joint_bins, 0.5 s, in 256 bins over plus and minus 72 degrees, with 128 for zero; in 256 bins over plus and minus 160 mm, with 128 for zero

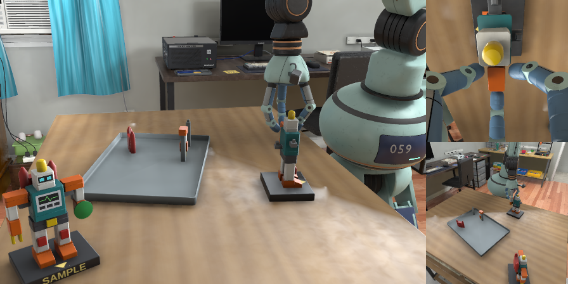R joints 64 22 117 19 39 48, 190 -382 136, 7 3 -100, -59 -81 -6, 33, tips 0 -25 147, 21 12 147, -21 12 147. Torso joints 269. Base. Camera 1053 -667 423, -93 14 -35, 14 99 1

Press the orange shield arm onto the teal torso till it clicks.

129 124 126 126 134 130 59 128 128 128 128 128 128 128 128 128 128 128 128 128
